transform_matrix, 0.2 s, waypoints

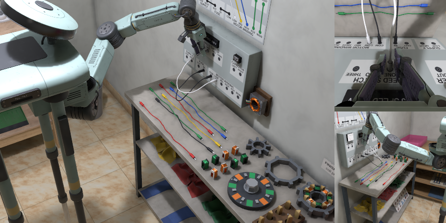R 822 25 281, 35 -1 -94, 0 100 -1, 18. Base. Camera -186 -1264 1223, 42 66 -62, 85 -53 1
matrix: -0.938 0.003 0.346 0.822 0.001 1.000 -0.006 0.025 -0.346 -0.006 -0.938 0.281; gripper: 0.018
base: 0.000 0.000 0.000

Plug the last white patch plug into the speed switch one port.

matrix: -0.939 -0.005 0.345 0.813 -0.007 1.000 -0.004 0.025 -0.345 -0.006 -0.939 0.277; gripper: 0.008
base: -0.001 0.000 0.000
